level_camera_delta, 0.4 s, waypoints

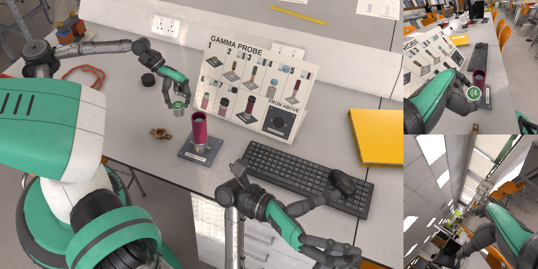R 232 581 262, 98 -17 2, 0 -10 -99, 96, tips 15 -12 123, 21 106 124, 4 106 125, -13 107 122, -28 104 102. L -108 827 801, 3 86 -51, -100 0 -5, 22, tips 15 -21 124, 15 -71 125, 6 -45 62, -11 -42 56, -22 -41 51. Base. Camera 1019, -3 78 63, 100 4 0

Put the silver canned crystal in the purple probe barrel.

R500500500 L527453518499489499484t501484497i502516496m500501501r500500500l501501501 B500500500
